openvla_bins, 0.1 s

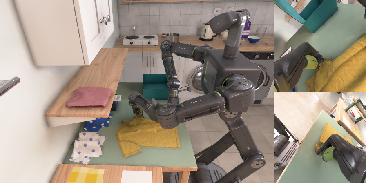R 250 170 1227, 1 86 51, -10 51 -86, 0, tips 8 49 120, 19 42 122, 6 44 70, -10 41 62, -21 40 56. L 22 155 1227, 3 86 50, -13 50 -86, 0, tips 14 -43 124, 21 -51 126, 3 -46 125, -12 -47 122, -27 -49 109. Base. Camera 1625, -3 -86 -51

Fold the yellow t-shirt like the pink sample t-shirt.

129 126 129 128 128 128 0 128 130 127 128 126 127 128 128 128 128 128 128 128 128 128 128 125 131 128 128 128 0 128 128 128 128 128 128 128 128 128 128 128 128 128 128 128 128 128 128
